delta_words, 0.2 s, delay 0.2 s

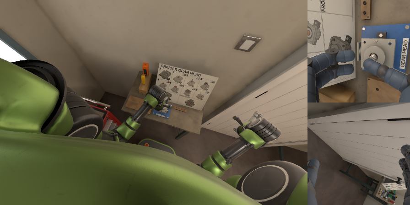R 544 676 172, 59 64 48, 50 -77 41, 126, tips 0 -75 146, 12 74 147, -12 74 147. L 80 794 345, 37 84 39, -35 52 -78, 12, tips 0 15 130, 12 -14 131, -12 -14 131. Base. Head 20 66. Camera 918, 0 91 41, 100 0 0

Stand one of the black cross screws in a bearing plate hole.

R right 0i500500500m500500500 L right 31 down 25 away 6 tipnear 17 ccw 22 tipright 1 open 1t500500500i500500500m500500500
